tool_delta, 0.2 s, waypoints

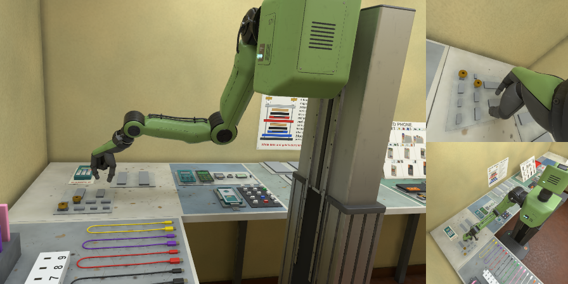R -341 389 1018, -2 100 1, -94 -2 35, 19, tips 15 23 124, 15 71 126, 7 44 74, -10 40 66. Base. Camera 478, 2 23 97, 100 -7 0

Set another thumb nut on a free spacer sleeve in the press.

R552554520500500488500t500500500i500498500m500500500r500500500 B500500499
